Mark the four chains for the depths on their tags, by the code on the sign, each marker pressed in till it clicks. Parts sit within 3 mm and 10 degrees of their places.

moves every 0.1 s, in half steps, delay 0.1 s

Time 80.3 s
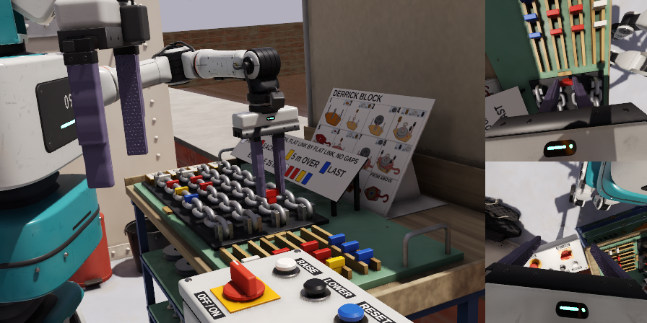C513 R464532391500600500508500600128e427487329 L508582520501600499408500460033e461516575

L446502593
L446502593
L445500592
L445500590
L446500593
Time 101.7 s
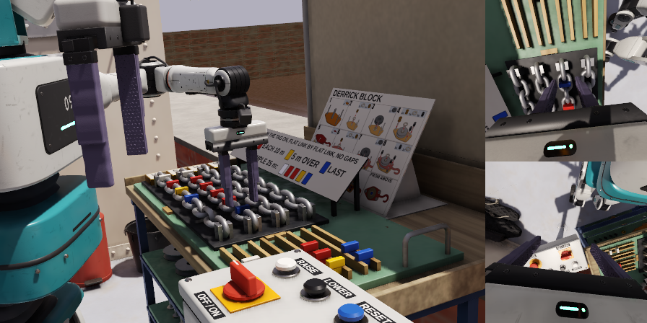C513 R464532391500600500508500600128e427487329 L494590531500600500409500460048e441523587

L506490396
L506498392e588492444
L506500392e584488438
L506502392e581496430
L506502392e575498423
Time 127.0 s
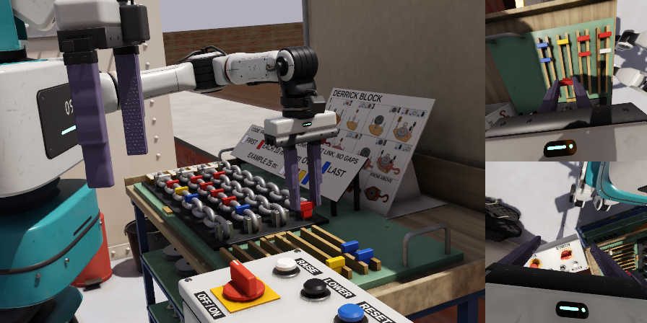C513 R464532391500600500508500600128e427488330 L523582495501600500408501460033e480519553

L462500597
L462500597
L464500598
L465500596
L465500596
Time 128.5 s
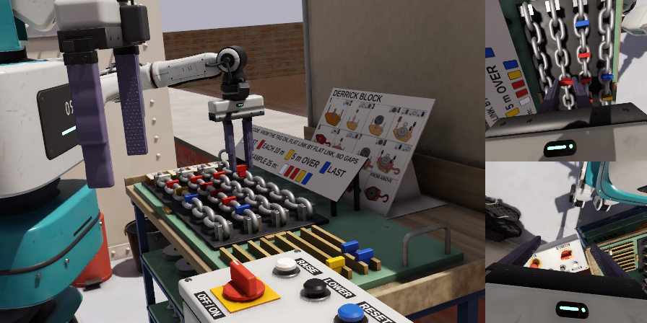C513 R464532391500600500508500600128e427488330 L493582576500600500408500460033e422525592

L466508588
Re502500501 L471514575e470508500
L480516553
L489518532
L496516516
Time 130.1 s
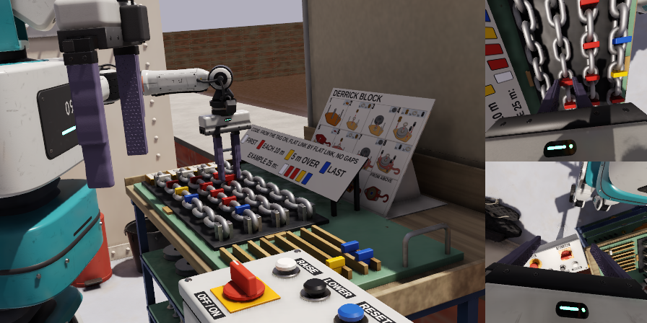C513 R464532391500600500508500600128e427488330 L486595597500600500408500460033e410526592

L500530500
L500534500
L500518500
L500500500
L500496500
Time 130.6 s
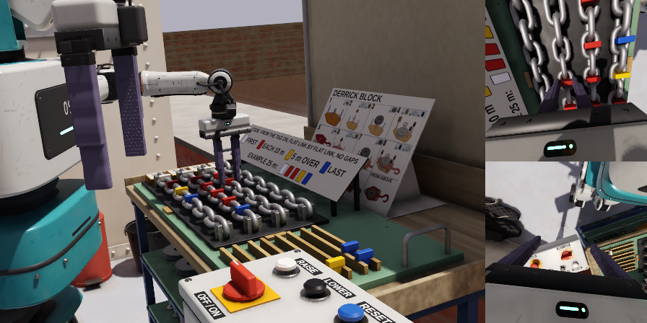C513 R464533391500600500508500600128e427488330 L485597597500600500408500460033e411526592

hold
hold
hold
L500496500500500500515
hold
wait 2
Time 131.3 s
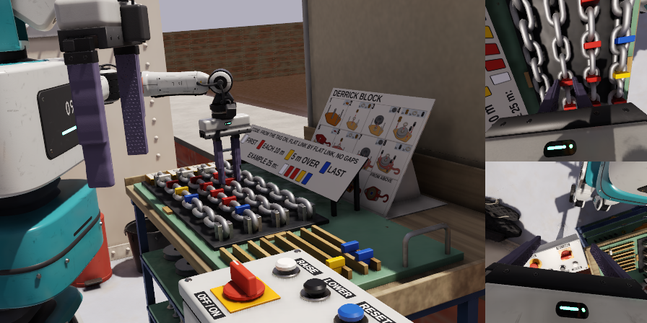C513 R464532391500600500508500600128e427488330 L485597597500600500408500460033e410526592

L500496500
hold
L500498500
L501486498
L503472493
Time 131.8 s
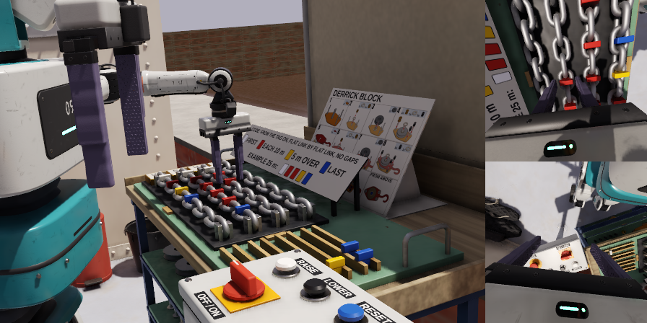C513 R464532391500600500508500600128e427488330 L486595597500600500408500460048e410526592

L515462469
L530460443
L540472424
L548488411
L549498408
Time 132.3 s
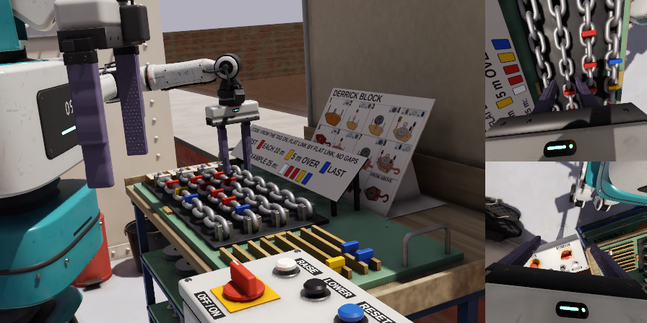C513 R464532391500600500508500600128e427488330 L493587583500600500408500460048e416525592

L550500406
L550500406
Re502500501 L550500406e575490481
L550500406
L549498408
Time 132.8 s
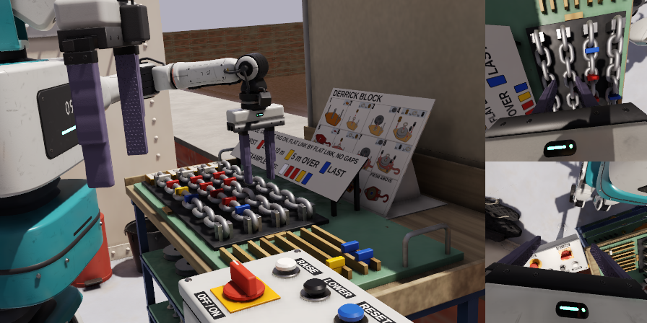C513 R464532391500600500508500600128e427488330 L506586557500600501408500460048e436524589

L547502407
L550500406
L550500406
L549500408
L549500408e573488439
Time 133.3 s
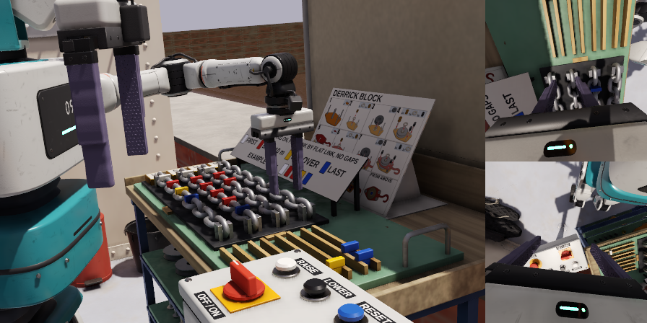C513 R464532391500600500508500600128e427488330 L520586530500600501408500460048e458523578

L549500408
L550498406
L550500406
L549502408
L548506410
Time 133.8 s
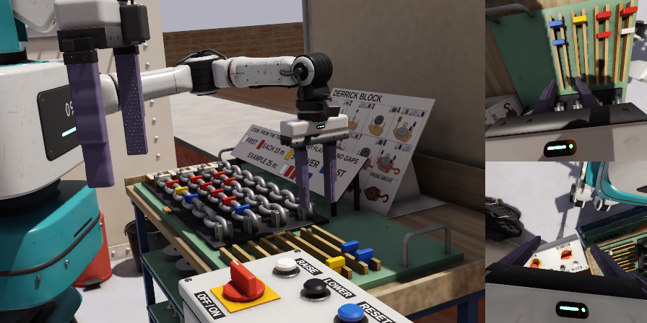C513 R464532391500600500508500600128e427489330 L533586504499600500408500460048e477521558

L543516416
L539524427
L526526452
L514524476
L506520490
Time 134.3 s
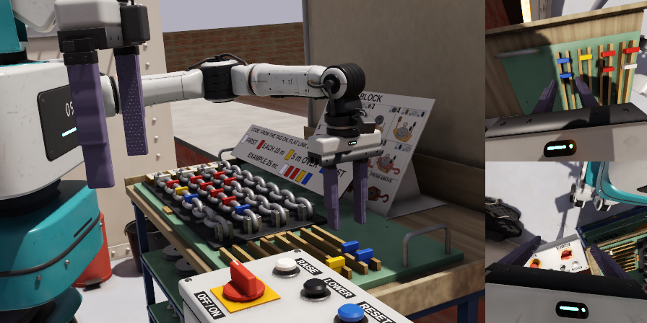C513 R464532391500600500508500600128e427489330 L543592485500600501408500460048e487523537

L503514497
hold
L500502500
hold
hold
L500518500
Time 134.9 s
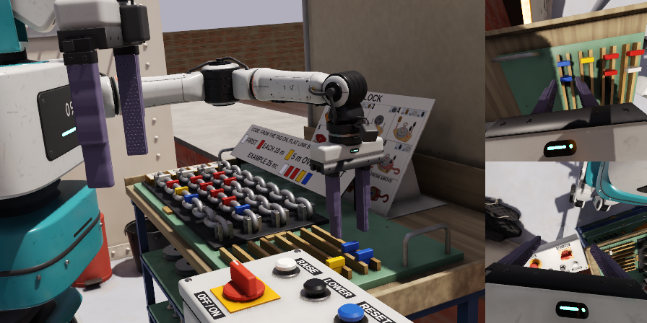C513 R464532391500600500508500600128e427489330 L543594485500600500408500460048e488525535

L500534500
L500536500
L501526498
L498514499
hold
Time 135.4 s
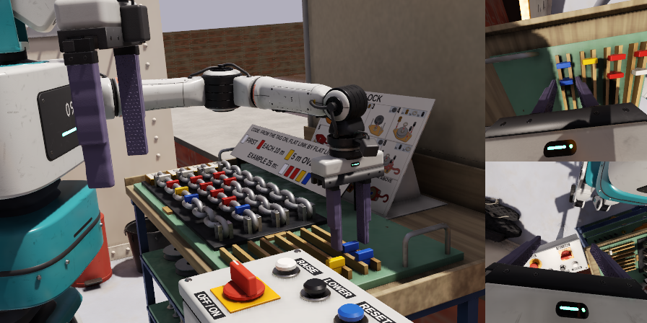C513 R464532391500600500508500600128e427489330 L543601485500600500408500460048e488528535

hold
L500500500500500500460
L500500500500500500460
L500500500500500500460
L500500500500500500460
L500500500500500500490
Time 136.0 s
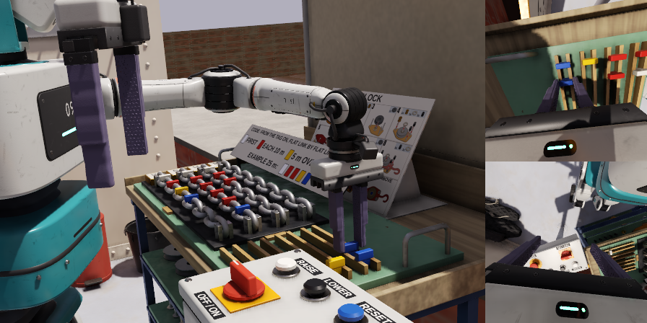C513 R464532391500600500508500600128e427489330 L543602485500600500408500460033e488528535

L500500500500500500490
L500498500500500500490
L502484501
L500466500
L498442504
L492424514
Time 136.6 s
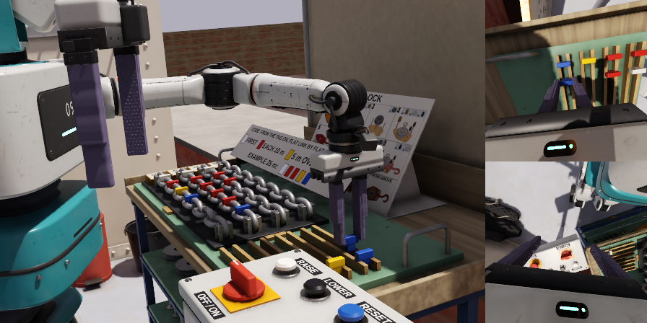C513 R464532391500600500508500600128e427489330 L543597485500600500408500460033e488527535

L478430543
L463448569
L454470585
L450490590
L449498591
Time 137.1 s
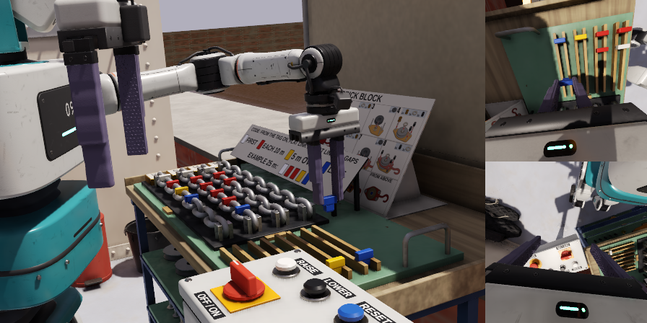C513 R464532391500600500508500600128e427489330 L535582501501600500408501460033e482520551

L450500594
L450500594e434500575
L448502593e434498566
L449502591
L449500591
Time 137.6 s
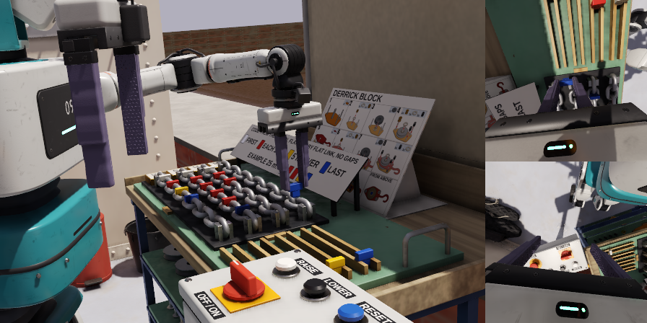C513 R464532391500600500508500600128e427488330 L521582527501600500408501460033e464520573

L451498592
L451500592
L450502594
L450500594
L449500591
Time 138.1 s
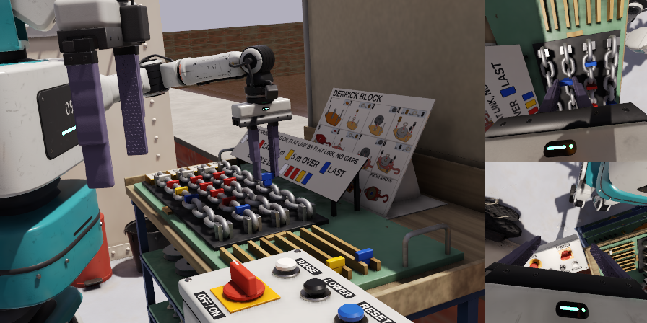C513 R464532391500600500508500600128e427489330 L507582553501600500408500460033e443523586

L449504591
L454508585
L460512575
L473516554
L484516532
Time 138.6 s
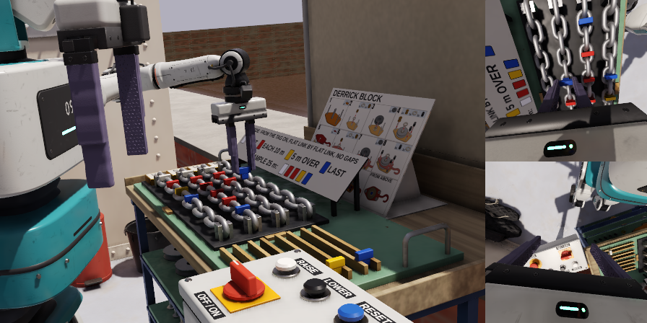C513 R464532391500600500508500600128e427489330 L495584576500600500408500460033e423525591

L491514516
L495512507
hold
hold
hold
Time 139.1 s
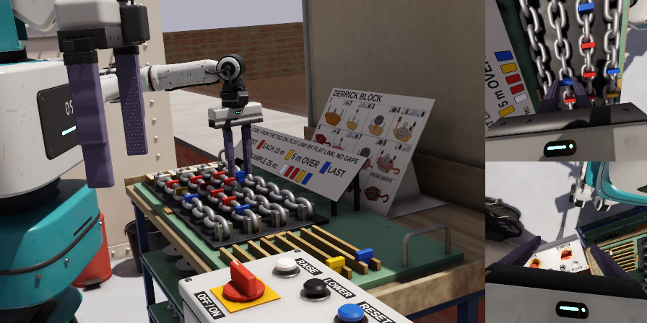C513 R464532391500600500508500600128e427489330 L493587579500600500408500460033e419525592

hold
hold
L503500499
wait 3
L500514500
L500528500
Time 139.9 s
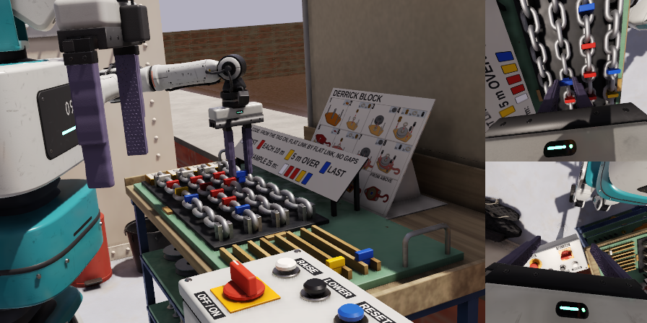C513 R464532391500600500508500600128e427489330 L494587579500600500408500460033e420525592

L500534500
L500534500
L500536500
L500536500
L500532500
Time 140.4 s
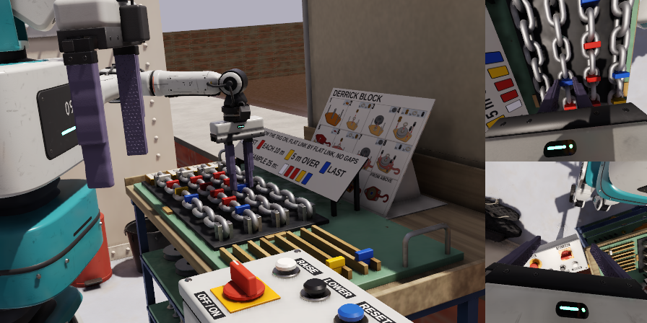C513 R464532391500600500508500600128e427489330 L493596579500600500408500460033e420525592

L502534501
L502518501
L500500500
L500496500
hold
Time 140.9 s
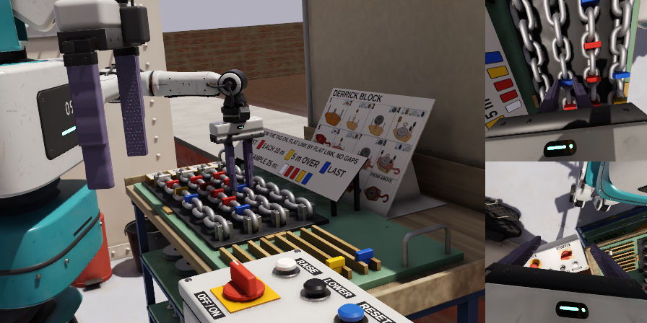C513 R464533391500600500508500600128e427489330 L493596579500600500408500460033e419525592

hold
hold
L502496501500500500515
hold
hold
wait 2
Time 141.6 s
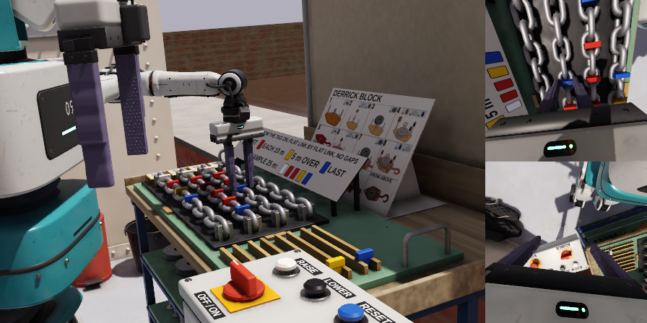C513 R464532391500600500508500600128e427489330 L494596579501600500408501460045e419525592

hold
L498498499
L499486497
L501472492
L503464467
L504462437
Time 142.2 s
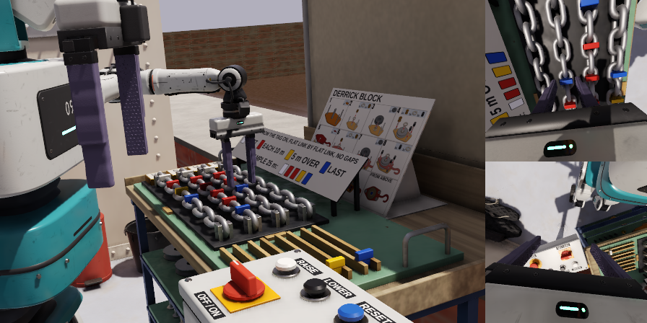C513 R464532391500600500508500600128e427489330 L494593578500600500408500460048e419525592

L506472414
L508486402
L508498397
Re502500501 L507500395e557490487
L507500395
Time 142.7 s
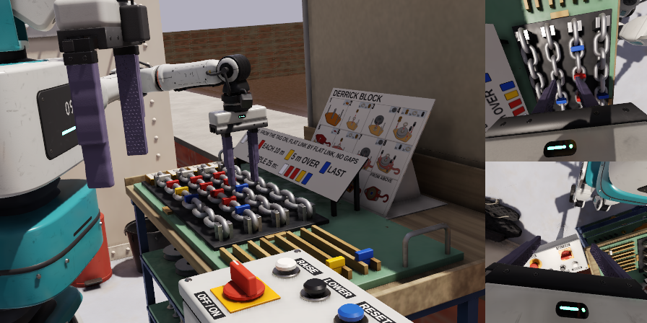C513 R464532391500600500508500600128e427489330 L495587555500600501408501460048e429525590

L509498395
L507502395
L509500395
L508500397
L508500397
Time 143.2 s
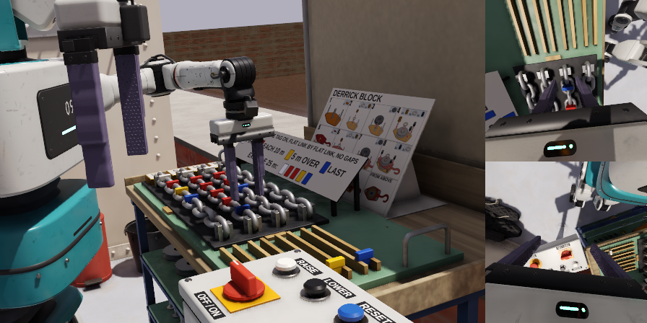C513 R464532391500600500508500600128e427489330 L497587525500600501408500460048e449522583

L509500395e577488445
L509500395
L507500395
L507502395
L508502397
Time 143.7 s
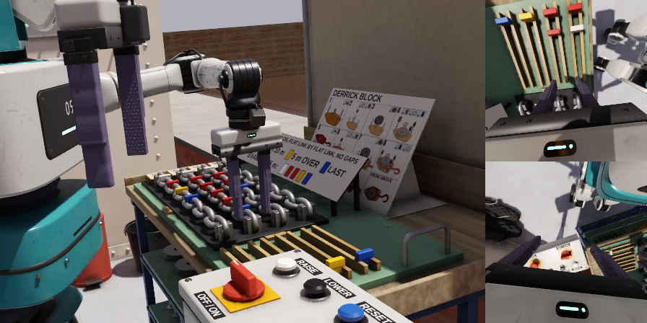C513 R464532391500600500508500600128e427489330 L499587496500600501408500460048e471520566

L508506397
L507514405e544498419
L505520420
L504524448
L503524471
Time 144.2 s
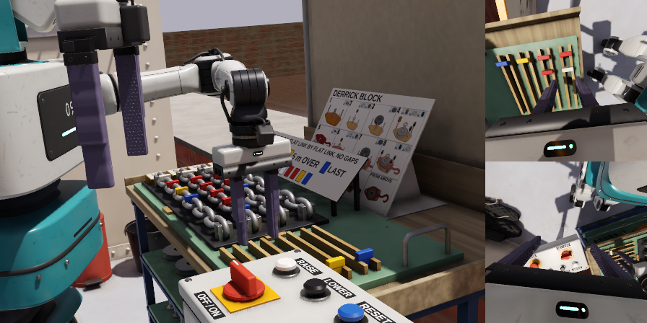C513 R464532391500600500508500600128e427489330 L500590470500600501408500460048e485520543

L503520488
L502514496
hold
hold
hold
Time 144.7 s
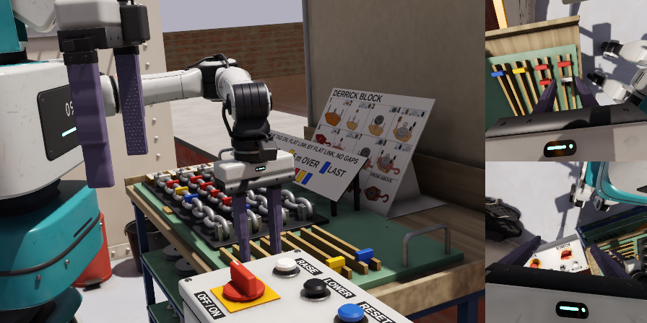C513 R464532391500600500508500600128e427489330 L501594466500600500408500460048e487523539

hold
L499518502
L499536502
L499536502
L500526500
L500514500
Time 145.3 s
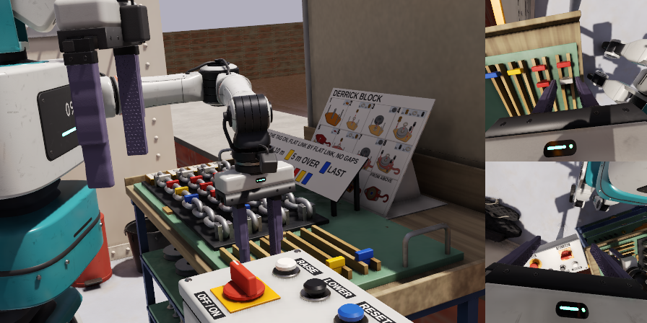C513 R464532391500600500508500600128e427489330 L501600466500600500408500460048e487526539

hold
L500500500
L500500500500500500460
L500500500500500500460
L500500500500500500460
hold
L500500500500500500460
